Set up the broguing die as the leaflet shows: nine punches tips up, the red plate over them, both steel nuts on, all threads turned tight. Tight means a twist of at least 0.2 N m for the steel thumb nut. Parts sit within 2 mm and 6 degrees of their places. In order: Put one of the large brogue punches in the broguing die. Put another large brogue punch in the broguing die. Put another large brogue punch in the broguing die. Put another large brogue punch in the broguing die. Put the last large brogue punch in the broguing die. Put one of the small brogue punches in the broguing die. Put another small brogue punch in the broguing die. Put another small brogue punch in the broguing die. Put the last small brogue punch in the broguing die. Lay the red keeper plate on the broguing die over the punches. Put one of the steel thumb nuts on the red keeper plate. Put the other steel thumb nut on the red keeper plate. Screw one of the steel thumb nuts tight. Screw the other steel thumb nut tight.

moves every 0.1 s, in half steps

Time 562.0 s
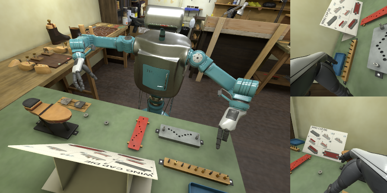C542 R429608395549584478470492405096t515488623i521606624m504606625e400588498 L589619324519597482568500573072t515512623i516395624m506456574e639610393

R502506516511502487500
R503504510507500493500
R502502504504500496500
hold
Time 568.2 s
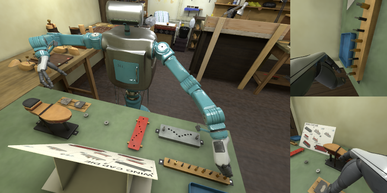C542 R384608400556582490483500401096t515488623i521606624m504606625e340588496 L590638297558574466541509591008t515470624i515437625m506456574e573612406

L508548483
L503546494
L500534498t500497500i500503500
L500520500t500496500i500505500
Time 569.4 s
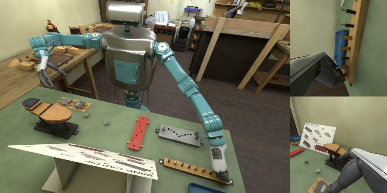C542 R385608400556582491483500401096t515488623i521606624m504606625e340588496 L591647295558574466541510591000t515465624i516444625m506456572e569613404

Lm500500497
Lm500500497
L500492500m500500497
L500476500m500500497
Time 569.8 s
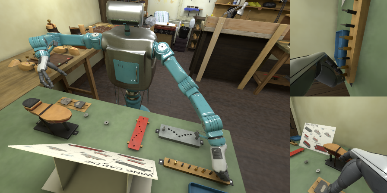C542 R385608400556582491483500401096t515488623i521606624m504606625e340588496 L591646295558574466541510591000t515464624i516444625m506456569e569613404

L495464508
L488460519500498500500m500500497
L475472540500494500500
L461486564500488500500
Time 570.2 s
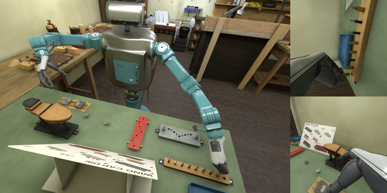C542 R385608400557582491483500401096t515488623i521606624m504606625e340588496 L587639301559574467539510592000t515464624i516444625m507456566e574614408

L451498583500484500500m500500497
L446500589500484500500
L444500588502484500500
L444500588502484500500
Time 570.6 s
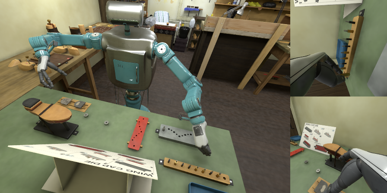C542 R385608400557582491483500401096t515488623i521606624m504606625e340588496 L576638320562574474528510595000t515464624i516444626m507456563e582620418

L448502591500484500500
L451502593500484500500
L466502591502486500500e523502531
L488502589
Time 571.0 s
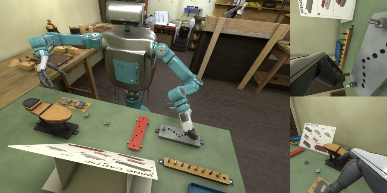C542 R384608400557582491483500401096t515488623i521606624m504606625e340588496 L568639339564574480519510598000t515464624i516444626m507456563e586622425

L502508573
L505518543
L504520517
hold
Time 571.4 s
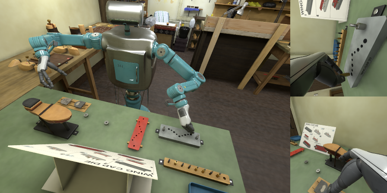C542 R385608400557582491483500401096t515488623i521606624m504606625e340588496 L568642347565574480519510598000t515464624i516444626m507456563e592620432

hold
L500500500
hold
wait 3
L500504500
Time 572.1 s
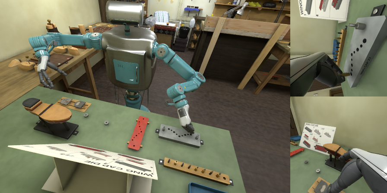C542 R385608400556582490483500401096t515488623i521606624m504606625e340588496 L568642347565574481519509598000t515464624i516444626m507456563e591620432

L500508500
L502508500
L500506500
L500506500
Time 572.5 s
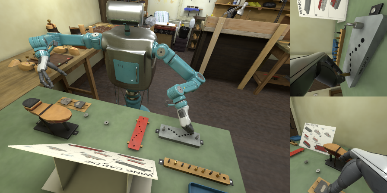C542 R385608400556582490483500401096t515488623i521606624m504606625e340588496 L568643347565574481519509598000t515464624i516444626m507456563e591621432

L500508500
hold
hold
hold
L500506500
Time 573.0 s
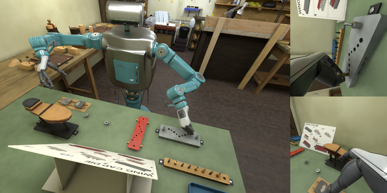C542 R385608400556582491483500401096t515488623i521606624m504606625e340588496 L569644347565574481519509598000t515464624i516444626m507456563e591621432

L500512500
L500512500
L500508500t500495498i501505498m500499500
L500506500t500498499i500502499
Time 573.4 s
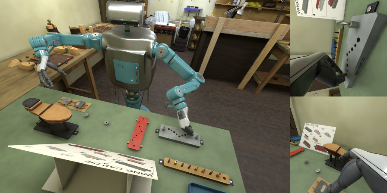C542 R385608400556582491483500401096t515488623i521606624m504606625e340588496 L569646347565574481519509598000t515464624i516444625m507456563e591622433

Lt500501500i500499500m500501500
Lt500501500m500501500
L498494500t500502500i500498500
L498476500t500502500i499497500
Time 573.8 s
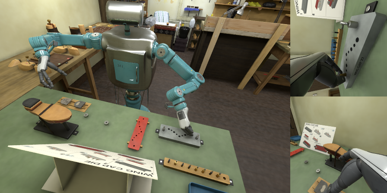C542 R385608400556582491483500401096t515488623i521606624m504606625e340588496 L569646347565574481519509598002t515466624i516442626m507456563e591622433

L500460498t500505500i499494500m500500502
L505454489t500504500
L509456475t500502500m500501507
L515468451500506500500m500500505
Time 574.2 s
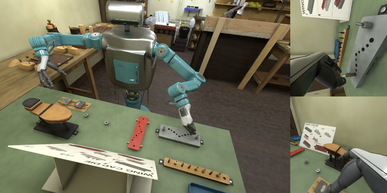C542 R385608400556582490483500401096t515488623i521606624m504606625e340588496 L569638345565574481519509598009t515470624i515437626m507457566e591620430

L522482430500512500500
L528492413500516500500m500500502
L531496405498516500500m499500502
L531498401498514500500
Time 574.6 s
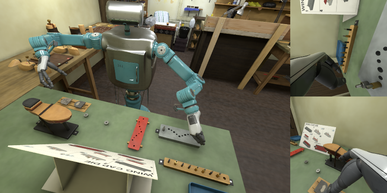C542 R385608400556582490483500401096t515488623i521606624m504606625e340588496 L575635328562574475528509596008t515470624i515436626m507457570e587619423

L531500401498514500500m500500502
L531502399498516500500m500500502
L531504403498516500500m500500502
L525510418500514500500m500500502
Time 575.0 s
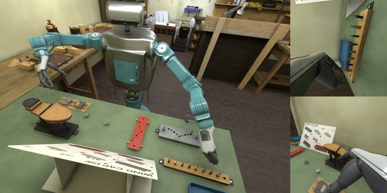C542 R385608400556582490483500401096t515488623i521606624m504606625e340588496 L581635307559574469537509592008t515470624i515436626m506457572e577616412

L519520438500510500500m500499502
L510538463498506500500
L504550482
L503546494
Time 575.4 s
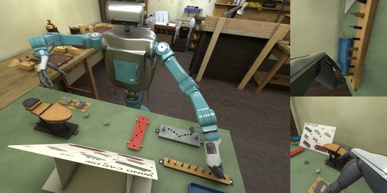C542 R385608400556582490483500401096t515488623i521606624m504606625e340588496 L583642298558574466542510590009t515470624i515436626m506456574e571615406

L502534498t500498500i500504500
L500518500t500496500i501506500
L500508500t500496500i501506500
L500502500t500496500i501506500
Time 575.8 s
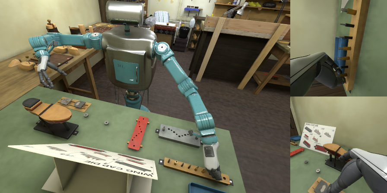C542 R385608400556582490483500401096t515488623i521606624m504606625e340588496 L584647297558574465542510590003t515467624i516441626m506456574e570617406

Lt500496500i500506500
Lt500496500i500506500
Lt500498499i500504498
Lt501494498i501507497m500500497
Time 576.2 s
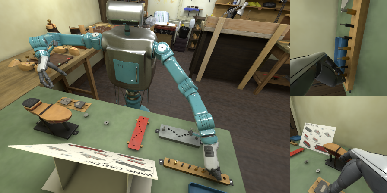C542 R384608400556582490483500401096t515488623i521606624m504606625e340588496 L584647297558574465542510590000t515466625i516444627m506456574e570617406

Lt501492497i501508496
Lt501491497i501508497m500500497
Lm500500497
Lt501492498m500500497
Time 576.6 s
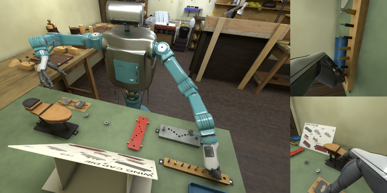C542 R385608400556582491483500401096t515488623i521606624m504606625e340588496 L584647297558574465542510590000t515465624i516445625m506456571e570617406

L500492500m500500497
L500476500
L495464506m500500497
L492462517500498500500
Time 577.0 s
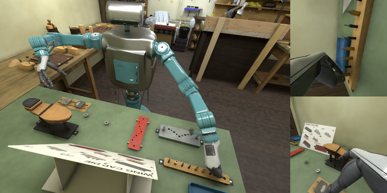C542 R385608400556582491483500401096t515488623i521606624m504606625e340588496 L583643298558574465542510590000t515465624i516445625m506456568e571616407

L482470536500492500500
L471486561500488500500m500500497
L461496580500484500500
L458500588500484500500
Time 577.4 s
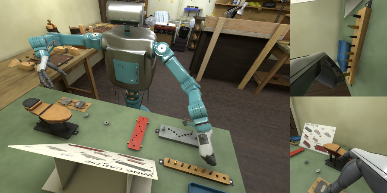C542 R385608400557582491483500401096t515488623i521606624m504606625e340588496 L578639309560574470535510593000t515465624i516445625m507456565e577619414

L456500590500482500500m500499498
L456502590502482500500e525512533
L456500590502482500500
L458500590502482500500
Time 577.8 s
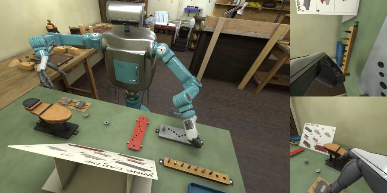C542 R385608400557582491483500401096t515488623i521606624m504606625e340588496 L569639328563574477524510597000t515465624i516445625m507455563e583623421

L458500586502482500500
L461502578500484500500
L471508559500488500500
L484518534502492500500
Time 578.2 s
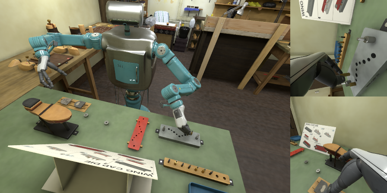C542 R384608400557582491483500401096t515488623i521606624m504606625e340588496 L561639344566574483513511599000t515465624i516445625m507455563e583626425

L492520513
hold
L500504500
hold
hold
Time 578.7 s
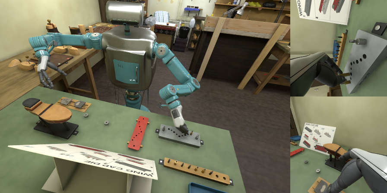C542 R385608400556582490483500401096t515488623i521606624m504606625e340588496 L560642346566574485512510599000t515465624i516445625m507455563e583627425

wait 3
L500502498
L500506498
L500508498
L500508500
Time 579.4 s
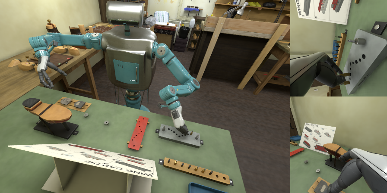C542 R385608400556582491483500401096t515488623i521606624m504606625e340588496 L561643346566574485512510599000t515465624i516445625m507455563e583627425

L500506500
L500506500
hold
hold
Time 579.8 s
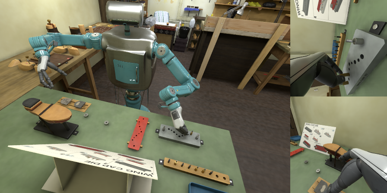C542 R385608400556582491483500401096t515488623i521606624m504606625e340588496 L561644346566574485512510599000t515465624i516445625m507455563e583628426

hold
L500502500
L500504500
L500504500
hold
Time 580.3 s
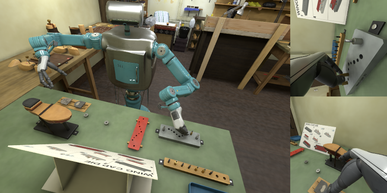C542 R385608400556582491483500401096t515488623i521606624m504606625e340588496 L561645346566574485512510599000t515465624i516445625m507455563e583628426

hold
L500504500
L500510500
L500510500
L500506500t501494498i501506498
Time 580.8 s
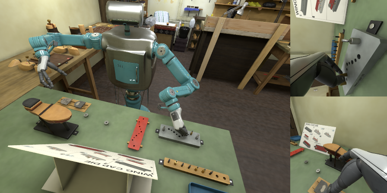C542 R385608400556582491483500401096t515488623i521606624m504606625e340588496 L561646346566574485512509599000t515465624i516445625m507455563e583628426

L500504500t500498499i500502499
Lt500501500i500499500
L500500500t500501500i500499500
L500494500t500502500i500498500
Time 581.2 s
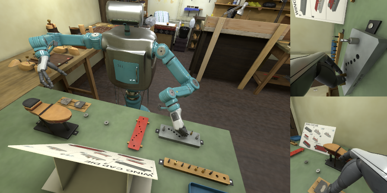C542 R385608400556582491483500401096t515488623i521606624m504606625e340588496 L561647346566574485512509599002t515466624i516443626m507455563e583628426

L500478500t500502500i500498500
L500462498t500505500i499493500m500500502
L501454490t500504500m500499504
L504456478500502500500t500502500m500501505
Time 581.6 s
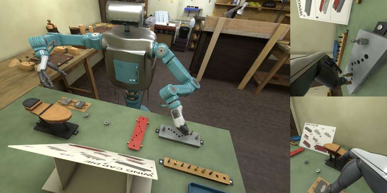C542 R385608400556582490483500401096t515488623i521606624m504606625e340588496 L561640345566574485512510599009t515470624i516438626m507455564e582627424

L508468463500510500500m500502507
L512482445500522500500m500501504
L516490425500528500500m500499503
L520496412500532500500m500500502
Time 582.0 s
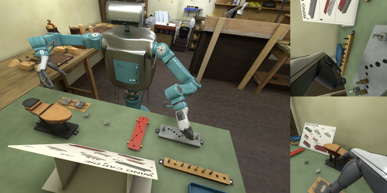C542 R385608400556582490483500401096t515488623i521606624m504606625e340588496 L563635334563574477524509597010t515471624i515436626m507456570e582623421

L521498404500534500500m500500502
L521500402498534500500
L521502406498532502500m499500502
L520506412498532502500
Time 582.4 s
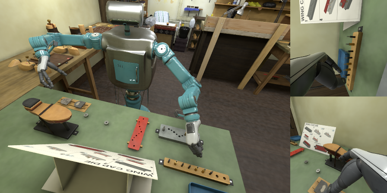C542 R385608400556582490483500401096t515488623i521606624m504606625e340588496 L567635313556574463545509589010t515471624i515436626m507456572e579620415

L514514429498526500500
L510522449498516500500m500500501
L505538472500508500500
L501546488
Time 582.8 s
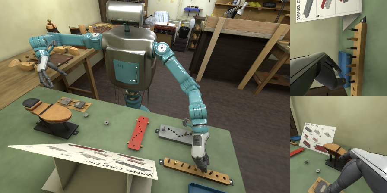C542 R384608400556582490483500401096t515488623i521606624m504606625e340588496 L569639302551574456556510582010t515471624i515436626m506456574e575618410

L500544496
L500532498t500498500i500504500
L500518500t500495500i500506500
L500508502i501506500
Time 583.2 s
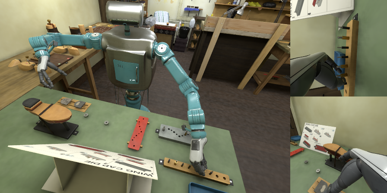C542 R385608400556582490483500401096t515488623i521606624m504606625e340588496 L569646301551574456557510582007t515469624i515439626m506456574e574620411

Lt500496500i501506500
L500500500t500496500i501506500
Lt500496500i500506500
Lt500498500i500504499
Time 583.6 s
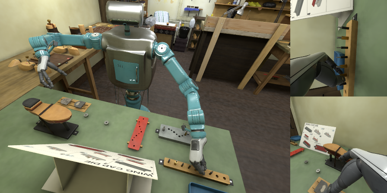C542 R385608400556582490483500401096t515488623i521606624m504606625e340588496 L569647301551574456557510582001t515466625i516444627m506456574e574620411

Lt501495498i501507497m500500498
Lt501493497i501509496m500500497
Lt501491497i501506497
Li501504497m500500497
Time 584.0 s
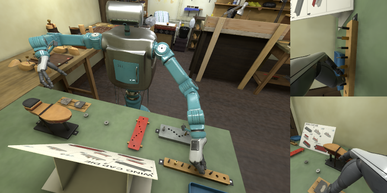C542 R384608400556582491483500401096t515488623i521606624m504606625e340588496 L569647301551574456557510582000t515467624i516447626m506456571e574620411

Lt501491498m500500497
L502492500t501490497m500500497
L500476500
L497462508t501493498i501507498m500500497
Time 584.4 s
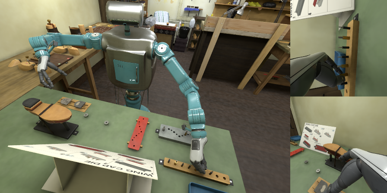C542 R385608400556582491483500401096t515488623i521606624m504606625e340588496 L569645301551574456557510582000t515465624i516444625m506456568e574620411

L492460519
L483470540
L472486567i501508497m500500497
L464496589
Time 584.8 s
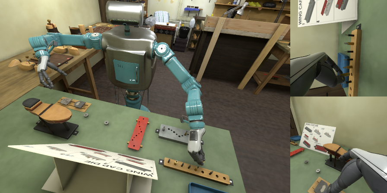C542 R385608399557582491483500401096t515488623i521606624m504606625e340588496 L566639310551574456557510582000t515465624i516444626m506456566e580620416

L461500596
L459502596m500499498e546494553
L461502596
L464500593
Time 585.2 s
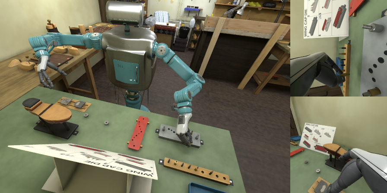C542 R385608400557582491483500401096t515488623i521606624m504606625e340588496 L558638330551574456557510582000t515465624i516445625m506455563e589619427

L464500587
L473508565
L484520538
L494520515
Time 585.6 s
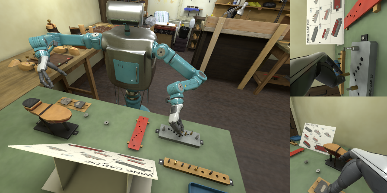C542 R384608400557582491483500401096t515488623i521606624m504606625e340588496 L552640344551574456557510582000t515465624i516445625m506455563e594618433

hold
L500502500
hold
hold
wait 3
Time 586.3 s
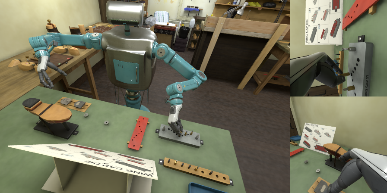C542 R385608400556582490483500401096t515488623i521606624m504606625e340588496 L552642344551574456557510582000t515465624i516445625m506455563e594618433

L502502502
L504504502
L504508502
L502512502
